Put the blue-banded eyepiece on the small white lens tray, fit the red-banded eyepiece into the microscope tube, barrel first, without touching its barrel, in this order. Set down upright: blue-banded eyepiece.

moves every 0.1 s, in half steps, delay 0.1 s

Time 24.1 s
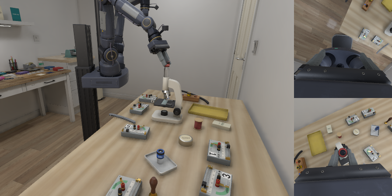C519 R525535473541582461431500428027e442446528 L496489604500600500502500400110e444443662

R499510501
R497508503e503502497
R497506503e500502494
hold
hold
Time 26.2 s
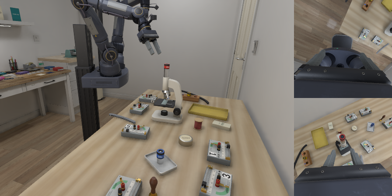C519 R512522486542582460431500428046e411455514 L496489604500600500502500400110e444443662

hold
hold
hold
hold
hold
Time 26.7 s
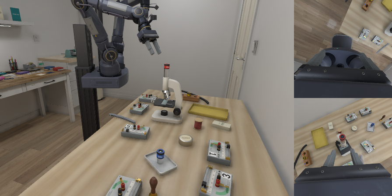C519 R512522486542582460431500428046e411455514 L496489604500600500502500400110e444443662

done
